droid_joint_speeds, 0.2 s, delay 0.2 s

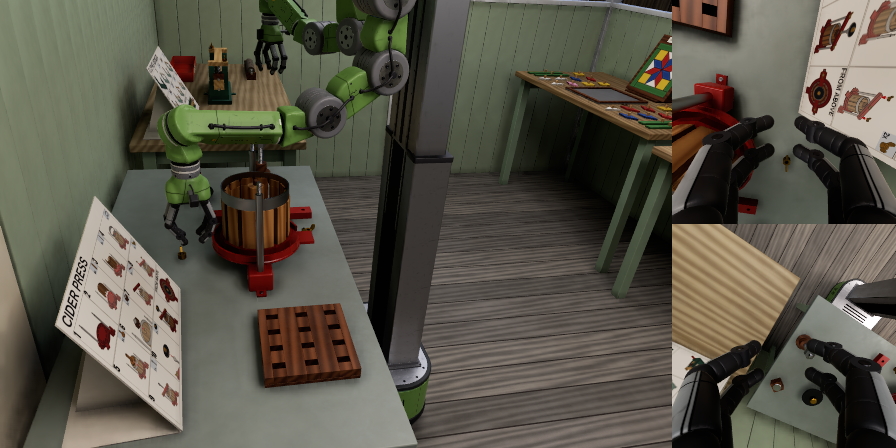R joints 62 -29 96 49 112 157 -72, 260 -534 347, 0 0 -100, -53 85 0, 50, tips 18 -33 146, 18 33 146, -18 32 146, -18 -33 147. L joints 14 -3 50 49 140 118 -43, 513 304 161, 0 0 -100, 98 19 0, 22, tips 18 19 147, 18 -19 147, -18 -19 146, -18 19 146. Torso joints 830. Base. Camera 428 1356 765, -20 -85 -48, -98 20 6

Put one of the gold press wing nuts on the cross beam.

[-0.02, -0.08, 0.04, 0.05, -0.02, 0.01, 0.01, 0.60, 0.000, 0.000, 0.000, 0.000, 0.000, 0.000, 0.000, 0.000, 0.000, 0.000, 0.000, 0.000, 0.03, 0.01, -0.01, -0.01, 0.02, -0.01, -0.02, 0.83, 0.000, 0.000, 0.000, 0.000, 0.000, 0.000, 0.000, 0.000, 0.000, 0.000, 0.000, 0.000, 0.000, 0.078, -0.138, 0.00]
